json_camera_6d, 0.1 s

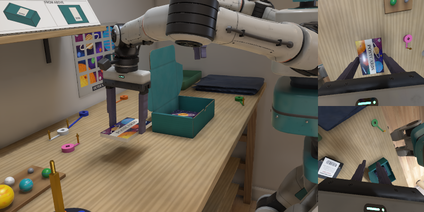R 180 -218 1299, 7 100 4, 40 1 -92, 40. L -93 57 871, -2 94 33, -89 -17 41, 90. Base. Camera 1216, -4 -95 -31
{"right": {"position": [0.180, -0.218, 1.299], "rotation": [0.915, -0.084, 0.394, 0.396, 0.010, -0.918], "gripper": 0.040}, "left": {"position": [-0.093, 0.057, 0.871], "rotation": [-0.446, 0.285, -0.848, -0.895, -0.166, 0.415], "gripper": 0.090}, "base": [0.000, 0.000, 0.000]}

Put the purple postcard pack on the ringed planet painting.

{"right": {"position": [0.179, -0.223, 1.298], "rotation": [0.972, -0.042, 0.229, 0.228, -0.036, -0.973], "gripper": 0.040}, "left": {"position": [-0.044, 0.044, 0.879], "rotation": [-0.448, 0.288, -0.846, -0.894, -0.161, 0.419], "gripper": 0.084}, "base": [0.000, 0.000, 0.000]}
